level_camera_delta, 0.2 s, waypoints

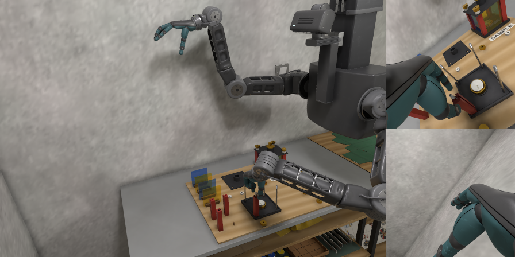R -113 121 1190, -58 80 -13, -78 -59 -19, 96, tips 15 -12 123, 21 106 124, 4 106 125, -13 107 122. L 183 696 907, 0 100 1, 29 1 -96, 19, tips 15 -23 124, 15 -70 125, 6 -43 74, -10 -40 66. Base. Camera 830, -4 39 92, 99 10 0

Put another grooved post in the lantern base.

R500500500 L496464500500500500499t500501500i500501500m500500500r500500499 B500500500
